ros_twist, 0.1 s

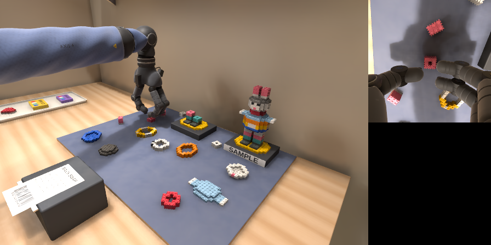R 870 -53 41, -1 -1 -100, 12 -99 0, 19, tips 0 -21 158, 15 20 160, -15 20 160. Base. Camera 417 -638 356, 67 60 -43, 68 -74 2

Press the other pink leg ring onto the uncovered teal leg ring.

twist: {linear: {x: 0.000, y: 0.000, z: 0.000}, angular: {x: 0.00, y: 0.00, z: 0.00}}
gripper: {position: 0.019}
thumb: {thumb_x: 0.000, thumb_y: 0.000, thumb_z: 0.000}
index: {index_x: 0.000, index_y: 0.000, index_z: 0.000}
middle: {middle_x: 0.000, middle_y: 0.000, middle_z: 0.000}
cmd_vel: {linear: {x: 0.000, y: 0.000}, angular: {z: 0.00}}
